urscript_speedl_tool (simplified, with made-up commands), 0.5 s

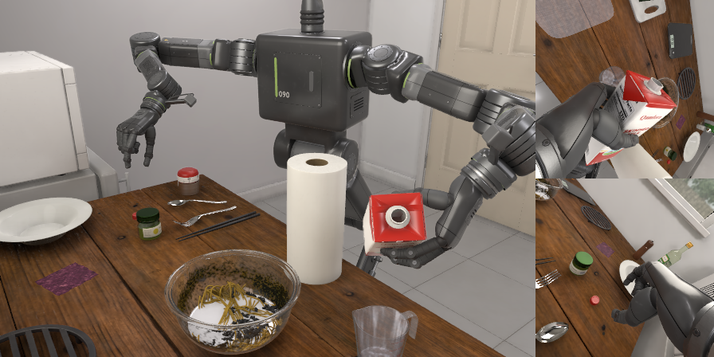R -334 390 1120, -12 97 -22, -43 -25 -87, 34, tips 15 13 125, 15 81 125, 6 43 74, -10 40 66, -21 39 59. L 182 333 642, -87 29 39, 1 -79 61, 61, tips 14 -7 124, 21 -84 126, 4 -84 125, -13 -83 122, -29 -82 109. Camera 527, 0 36 93, 100 1 0

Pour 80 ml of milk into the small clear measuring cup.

right: speedl(in_tool([0.000, 0.000, 0.000, 0.00, 0.00, 0.00]), a=5)
right: rq_move(165)
right: set_thumb([0.000, 0.000, 0.000])
right: set_index([0.000, 0.000, 0.000])
right: set_middle([0.000, 0.000, 0.000])
right: set_ring([0.000, 0.000, 0.000])
right: set_little([0.000, 0.000, 0.000])
left: speedl(in_tool([-0.120, -0.068, 0.069, -0.22, -0.03, -0.52]), a=5)
left: rq_move(130)
left: set_thumb([0.002, 0.000, 0.000])
left: set_index([0.000, 0.000, 0.000])
left: set_middle([0.000, 0.000, 0.000])
left: set_ring([0.000, 0.000, 0.000])
left: set_little([0.002, -0.001, 0.001])
